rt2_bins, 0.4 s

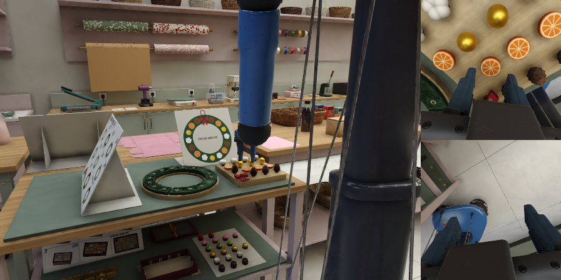R 554 -415 210, 0 0 -100, 0 -100 0, 94. L 465 158 98, 0 0 -100, -50 -86 0, 44. Base. Camera -683 404 466, 97 -8 -24, -9 -100 -1

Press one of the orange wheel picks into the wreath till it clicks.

0 128 128 128 128 128 128 0 127 127 98 128 128 128 136 128 128 128
